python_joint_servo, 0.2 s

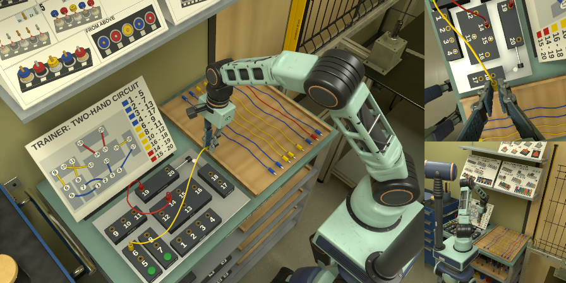R joints -38 32 -33 101 31 53 82, 510 155 190, 1 15 -99, 100 -2 0, 11. Torso joints 388. Base. Camera -26 697 1208, 42 -44 -80, -71 -71 1
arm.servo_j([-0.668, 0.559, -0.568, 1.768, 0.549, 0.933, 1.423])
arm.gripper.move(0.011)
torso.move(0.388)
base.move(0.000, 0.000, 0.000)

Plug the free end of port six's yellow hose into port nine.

arm.servo_j([-0.648, 0.541, -0.539, 1.699, 0.670, 1.020, 1.394])
arm.gripper.move(0.000)
